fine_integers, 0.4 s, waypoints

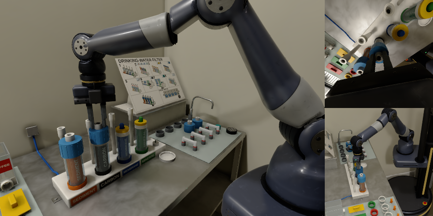R 453 410 203, 0 0 -100, -16 -99 0, 23. Base. Camera -82 498 418, 82 -49 -31, -51 -86 1
45322,40982,20276,-31283,2583,-62,2262,0,0,0

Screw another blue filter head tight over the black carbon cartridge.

45089,41040,20246,-26971,16268,-6,1,4,5,0
